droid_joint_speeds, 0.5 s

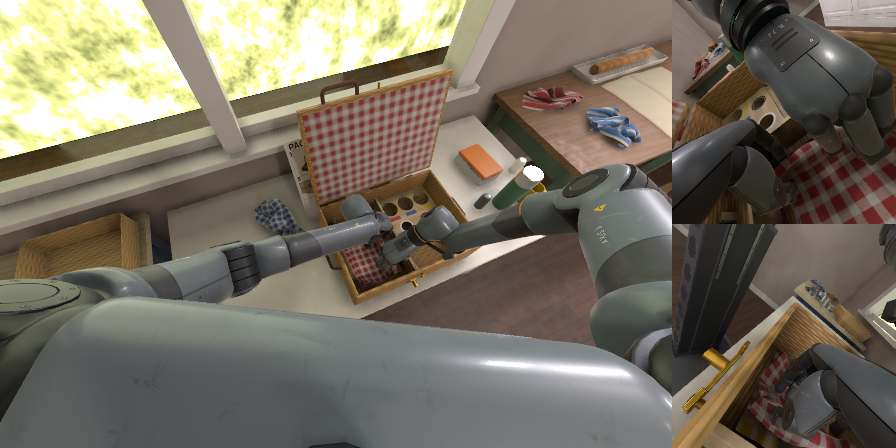R joints 63 39 -135 72 5 36 27, 385 -144 817, -2 5 -100, -46 88 6, 18, tips 17 30 123, 25 64 125, 6 64 125, -13 40 67. L joints 29 5 -63 60 33 -40 -6, 477 -94 812, -6 10 -99, -47 88 12, 18, tips 17 -29 123, 25 -64 125, 6 -64 125, -13 -40 66. Torso joints 867. Base. Head 6 63. Camera 113 6 1602, 45 5 -89, 10 -99 0

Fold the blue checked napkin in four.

[0.02, 0.05, 0.02, 0.04, -0.11, -0.04, 0.08, 0.82, 0.000, 0.000, 0.000, 0.000, 0.000, 0.000, 0.000, 0.000, 0.000, 0.000, 0.000, 0.000, 0.01, -0.01, 0.01, 0.01, 0.01, 0.03, -0.01, 0.82, 0.000, 0.000, 0.000, 0.000, 0.000, 0.000, 0.000, 0.000, 0.000, 0.000, 0.000, 0.000, -0.001, 0.000, 0.000, 0.000, 0.00, 0.00]
